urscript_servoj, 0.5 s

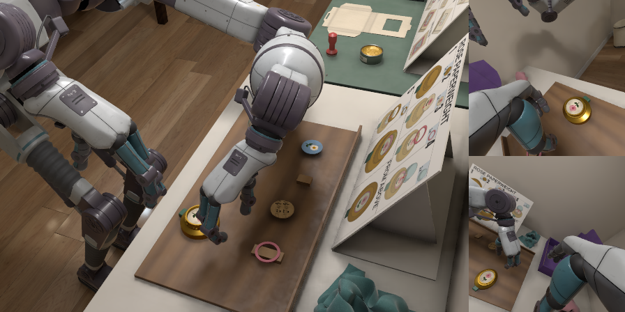R joints 83 76 -12 129 -102 97 -139, 580 -390 287, 0 0 -100, 100 0 0, 119, tips 21 -14 152, 30 130 154, 6 130 155. L joints 106 8 -66 86 91 -79 -37, 675 -237 74, 0 1 -100, 31 95 1, 52, tips 22 -22 153, 30 -94 154, 6 -95 154. Torso joints 288. Camera 1040 -779 834, -39 62 -68, 87 48 -7
servoj([1.4516, 1.3273, -0.2176, 2.2551, -1.7771, 1.6980, -2.4224]) # right
rq_move(0) # right
set_thumb([0.021, -0.014, 0.152]) # right
set_index([0.030, 0.130, 0.154]) # right
set_middle([0.006, 0.130, 0.155]) # right
servoj([1.8550, 0.1464, -1.1479, 1.4961, 1.5816, -1.3854, -0.6467]) # left
rq_move(143) # left
set_thumb([0.022, -0.022, 0.153]) # left
set_index([0.030, -0.094, 0.154]) # left
set_middle([0.006, -0.095, 0.154]) # left
set_torso([0.288])

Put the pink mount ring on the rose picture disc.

servoj([1.4524, 1.3273, -0.2173, 2.2554, -1.7761, 1.6986, -2.4220]) # right
servoj([1.8638, 0.1409, -1.1583, 1.4016, 1.4330, -1.2655, -0.4418]) # left
rq_move(144) # left
